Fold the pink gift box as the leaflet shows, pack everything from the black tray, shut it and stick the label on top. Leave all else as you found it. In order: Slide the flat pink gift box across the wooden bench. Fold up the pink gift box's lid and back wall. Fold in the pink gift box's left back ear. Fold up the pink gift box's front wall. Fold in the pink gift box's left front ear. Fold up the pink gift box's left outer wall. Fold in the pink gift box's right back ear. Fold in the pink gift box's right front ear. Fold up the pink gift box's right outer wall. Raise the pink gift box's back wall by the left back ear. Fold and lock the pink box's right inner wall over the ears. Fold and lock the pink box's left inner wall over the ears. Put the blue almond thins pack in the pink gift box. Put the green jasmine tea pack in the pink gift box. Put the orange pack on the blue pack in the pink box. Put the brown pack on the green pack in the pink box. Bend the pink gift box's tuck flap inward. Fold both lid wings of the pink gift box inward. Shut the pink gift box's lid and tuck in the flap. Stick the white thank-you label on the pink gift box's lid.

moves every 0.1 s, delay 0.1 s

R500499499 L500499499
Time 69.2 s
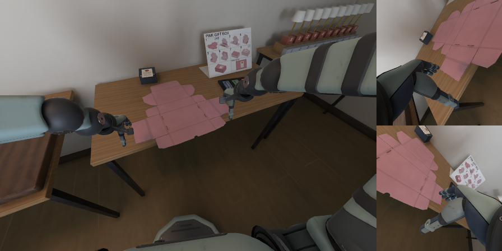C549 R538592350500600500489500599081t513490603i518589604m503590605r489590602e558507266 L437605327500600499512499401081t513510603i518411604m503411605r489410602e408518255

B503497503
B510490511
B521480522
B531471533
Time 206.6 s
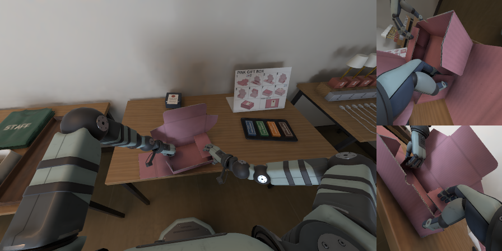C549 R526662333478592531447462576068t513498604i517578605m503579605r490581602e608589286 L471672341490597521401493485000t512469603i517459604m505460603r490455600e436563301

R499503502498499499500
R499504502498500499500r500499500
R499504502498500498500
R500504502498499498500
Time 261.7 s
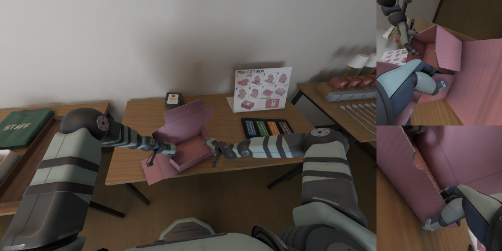C549 R531672350505598521443486581075t512495604i518583605m503583605r488584602e594582301 L472672341491597523401495485000t512467603i518457604m504459604r490455600e436563300

R503500500499497500500r499497501
R506501501499492500500r500497500 L498505498
R508500502499488500500
R508500501499487500500
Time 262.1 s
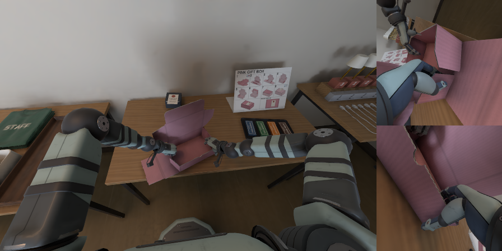C549 R533672350504598520437487577075t513495604i518583605m503583605r489583602e595581301 L472672341492597523401495485000t512467603i518457604m504459604r490455600e437563301

R508500502499486501500
R509500503498484502500t500502500i500499500m500498500
R509500504497482502500t500504501i499498501r500498500
R508500505496482502500t500509501i499495501m500497500r500496500
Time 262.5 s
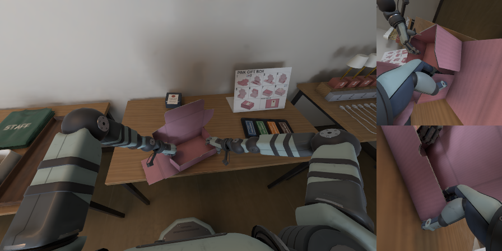C549 R535672351498598518422487561073t513497604i518582605m503582605r490584602e598579299 L472672341491597523401495485000t512467603i518457604m504459604r490455600e436563301

R507500506496482501500t500517501i499490501m500495500
R506500507496482501500t501522500i500487501m500493501r498494501
R505500507496482500500t501524497i500486499m500492500r498494501
R505500506496483500500t501521495i500487498m500490499
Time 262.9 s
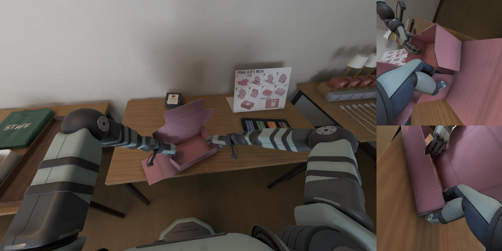C549 R537672354492599512408488538044t513516606i517570607m503576605r491582602e596578301 L472672342491597523401495485000t512467603i518457604m504459604r490455600e436564301

R504500506496484500500t499486500i500505499m500498500r499491500
R502501505496485500500t499485501i501501500m500494501r499482501
R502501505496485500500t499484501i501504500m500498501r499483500
R502502504496485499500t500496500m500497500r499485499 L498504498
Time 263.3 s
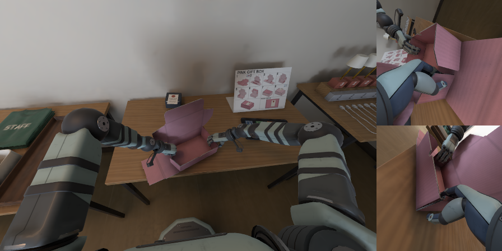C549 R538671356489599505402489515042t512513605i518567606m503569606r491574602e590578304 L472672342491597523401495485000t512467603i518457604m504459604r490455600e436564301

R502502505497485499500t500497500i500503500m500502500r498490499
R502502505497486499500t500501500i499500500m500499500r499495500
R501502504498486498500i500499500r499494500
R500502503499487498500t500501500i500499500r500497500
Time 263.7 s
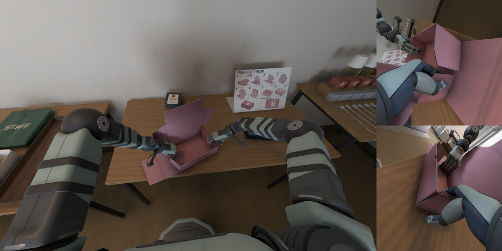C549 R539671358489599500401489494045t512510605i518568606m503568606r490569602e582581308 L472672341491597523401495485000t512467603i518457604m504459604r490455600e437563301

R499502502499487499500t500504500i500497500m500497500r500499500
R499502502499487499500t501506499i500496499m500498499r500499500
R499501502499486499500t501516498i500491499m500495499r500498500
R498501501500487499500t502523494i500487497m500492498r500497500
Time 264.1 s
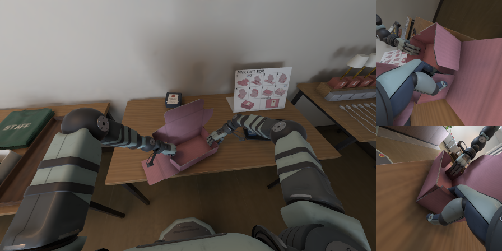C549 R539672359491600497404491475037t513515604i518564605m503565605r490569602e574584311 L472672341491597523401495485000t512467603i518457604m504459604r490455600e436563301

R497500501500489499500t502523493i499487497m500491498r500496500
R498500500500491499500t502518493i499488497m500492498r500496500
R499500499500494500500t501507497i500491498m500496499r500496499
R499500498500497500500t500505498i500491497m500497499r500495499
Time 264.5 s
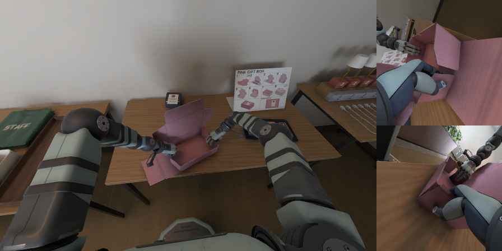C549 R538672359493600496409492460006t515538598i517555604m503558604r490564602e568589312 L472672341492597523401495485000t512467603i518457604m504459604r490455600e437563301

R498500498500498500500t501507497i500490497m500496499r500496499
R497500498t501514494i500484495m500490498r500496500
R497500497500499500500r500497500
R496500497500498500500t502516492i499484495m501491498r500497500
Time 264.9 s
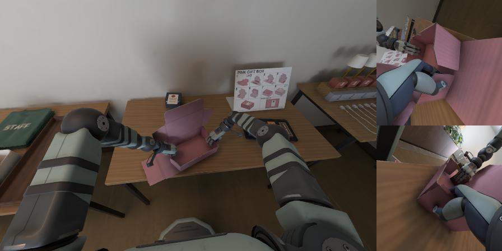C549 R537672359493600495410491458004t514537599i518553604m503555604r490559601e566590312 L472672341491597523401495485000t512467603i518457604m504459604r490455600e436563301

R496501497t502519491i499484495m501491498r500497500
R495501496500498500500t502520490
Rt502520489r500497500
hold
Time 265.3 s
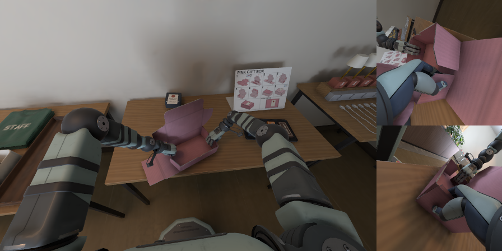C549 R536672359493600496411491456003t515536601i519551604m504553605r490555601e565590312 L472672341491597523401495485000t512467603i518457604m504459604r490455600e436563301

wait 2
R497501497t502522488r500498500
R498500498
R499500498
R499499498
Rr500497499
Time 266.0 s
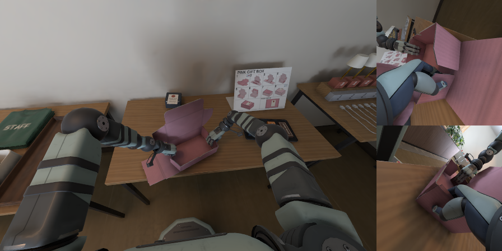C549 R537672359493600495411491455003t515536601i519551605m504553605r490554602e565590312 L472672341491597523401495485000t512467603i518457604m504459604r490455600e436563301

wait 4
R499501499
R499503499
R500504498 Li499518490
R500506498
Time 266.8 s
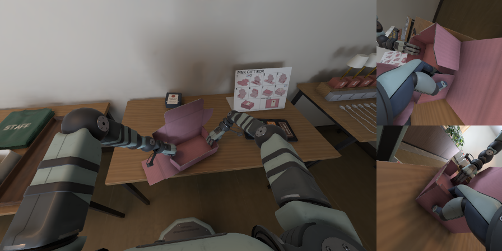C549 R537672360492600495411491455003t515536601i519551605m504553605r489554602e565591313 L472672341491597523401495485000t512467603i517457604m504459604r490455600e436563301

R500507499
R500508499 Lt501474486i500517491m501511493
R500508498t502521487i498484493
R500508498
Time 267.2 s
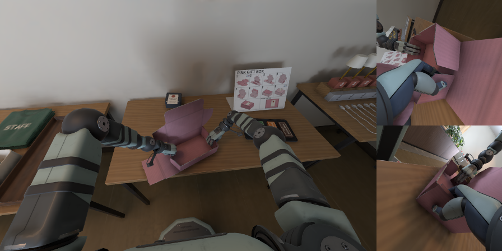C549 R537672360492600495411491455003t515537600i519552605m504553605r489554602e564593313 L472672342491597523401495485000t512467603i516457604m503459604r490455600e436564302

Rt501519490m500491496
hold
hold
R500512498t500513494i499487495m500493497
R500516498t500509496i499490496m500494498r500498500 Li500516492
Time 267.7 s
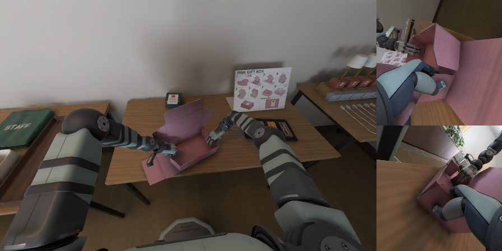C549 R537672360492600495411491455003t515537600i518552604m504553605r489554601e564593313 L472672342491597523401495485000t512467603i516457604m503459604r490455600e436564302

R500520498t499506498i499491497m500495498r500499500
R500522498t499504499i499493498m500496499
R501515498t500504499i499494498 Li499517491
Rt500503500i499495499
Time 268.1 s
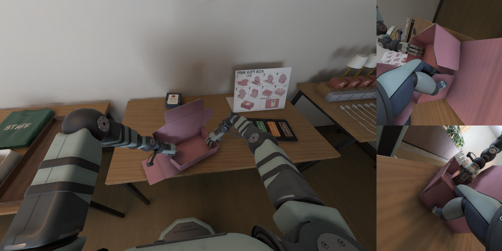C549 R537676361492600495411490455005t514535601i518552604m503553604r489554602e562598312 L472672342491597523401495485000t512467603i517457604m503459604r490455600e437564302

Rt500502500m500497500
hold
Rt500502499
Rt500503499i500494499m500496499
R501512498t500506498i500492498m500495498 Li499518490
R501513499t501516493i499487495m500492497r500497499
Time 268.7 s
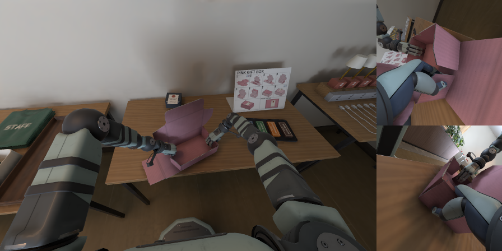C549 R537676361492600495411490455006t514534602i518551605m503552605r489554602e561599312 L472672342491597523401495485000t512467603i517457604m503459604r490455600e437564302

R502514499t502523488i499483492m501490496r501496499
R502514499 Li500516491
Rt503523488i499482493m501489496
hold
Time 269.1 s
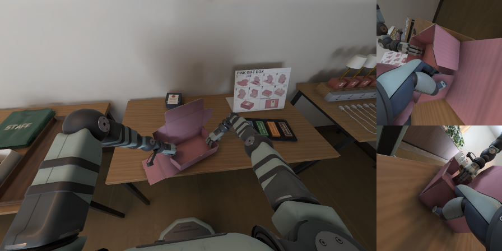C549 R537676362491600496412490454003t514536601i519551605m504552605r490554602e559602312 L472672343491597523401495485000t512467603i516457604m503459604r490455600e437564303

hold
Ri498482492
Li500516492m501512492
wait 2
R501512498 Li499517491m500510494
R501510497
